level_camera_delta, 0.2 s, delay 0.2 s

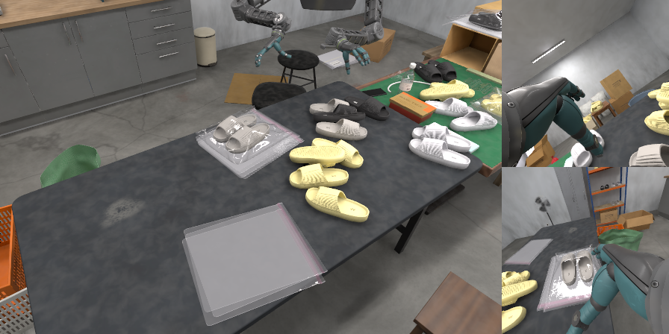R 126 742 1570, 29 71 -64, -94 8 -34, 96, tips 15 -36 106, 21 130 107, 4 130 108, -13 131 104. L 498 719 1479, 30 71 -63, -30 70 64, 96, tips 15 12 123, 21 -106 124, 4 -106 125, -13 -107 122. Base. Camera 1053, 1 68 74, 100 -1 0

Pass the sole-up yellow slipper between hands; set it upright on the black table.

R503501501500500500500t500500500i500500500m500499501r500499500 L503501501500500499500t500500500m500500500 B471542581
